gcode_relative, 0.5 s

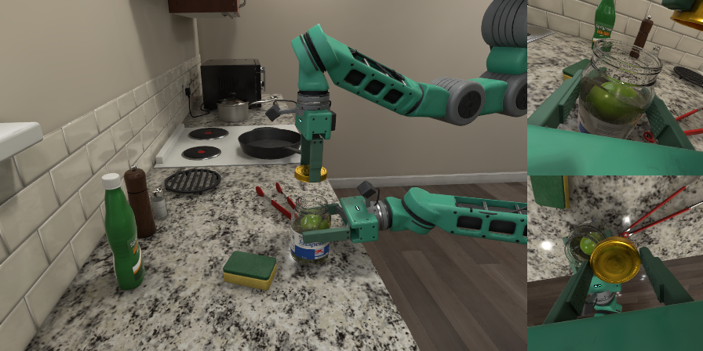R 517 -277 176, 0 0 -100, -29 -96 0, 70. L 555 -230 78, 92 -39 -12, -39 -92 0, 83. Base. Camera 875 304 459, -36 -84 -40, -92 40 -2

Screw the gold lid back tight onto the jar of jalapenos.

T1 G91 G1 X20.2 Y41.9 Z-0.3 A-0.1 B0.3 C17.2 S54.5
T2 G91 G1 X0.0 Y0.0 Z0.0 A0.0 B0.0 C0.0 S66.0
